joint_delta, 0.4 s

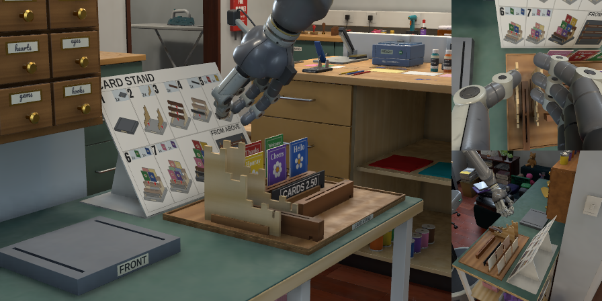R joints -76 27 -73 135 0 5 122, 573 -25 233, 56 -32 -76, -40 -91 9, 15, tips 0 -20 176, 30 18 178, 0 18 178, -30 18 178. Torso joints 761. Base. Camera 174 1230 448, 30 -93 -22, -95 -31 0

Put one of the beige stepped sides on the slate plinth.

R616570651512571386544499t500500500i500500500m500500500r500500500 B500500500
